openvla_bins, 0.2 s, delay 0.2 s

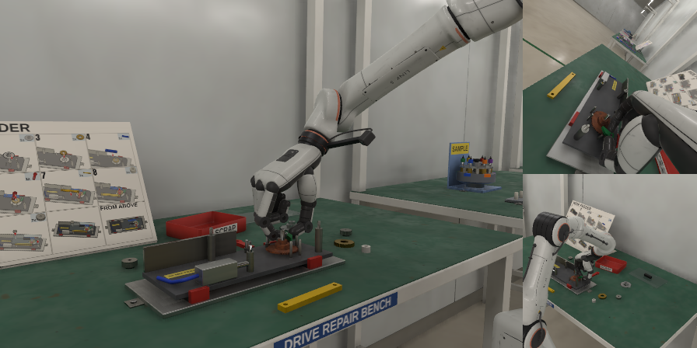R 46 130 821, -1 99 11, -85 5 -53, 0, tips 25 50 154, 26 79 156, 9 61 100, -14 57 89, -30 56 80. Camera 259, 0 -99 -12

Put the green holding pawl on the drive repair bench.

128 119 127 128 128 128 0 127 126 129 128 129 129 128 128 126 127 129 126 127 128 127
